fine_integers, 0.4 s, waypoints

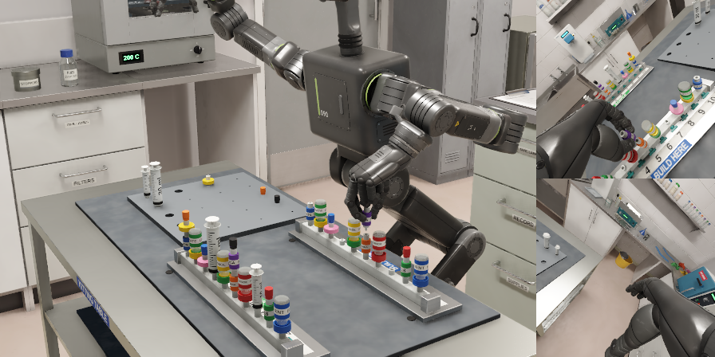R 369 -394 1273, 0 0 -100, 100 0 0, 96, tips 15 -12 123, 21 106 124, 4 106 125, -13 107 122, -28 104 102. L 426 592 990, 4 -3 -100, -97 24 -5, 7, tips 15 -34 124, 24 -55 126, 6 -59 125, -11 -43 56, -22 -41 51. Base. Camera 1241 1654 1534, -46 -82 -33, -87 50 -2
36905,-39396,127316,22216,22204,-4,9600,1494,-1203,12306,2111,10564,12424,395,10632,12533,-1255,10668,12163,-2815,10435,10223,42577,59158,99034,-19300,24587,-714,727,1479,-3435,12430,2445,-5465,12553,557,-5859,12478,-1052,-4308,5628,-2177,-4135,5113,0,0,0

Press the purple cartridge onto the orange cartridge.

36899,-39438,127300,22235,22208,-22,9600,1492,-1200,12307,2112,10562,12425,393,10631,12533,-1256,10666,12164,-2816,10434,10224,42577,59158,98234,-19407,24507,-703,0,1803,-6134,11320,2050,-3998,11887,524,-4614,11887,-1075,-4339,5610,-2134,-4136,5116,-22,-27,1
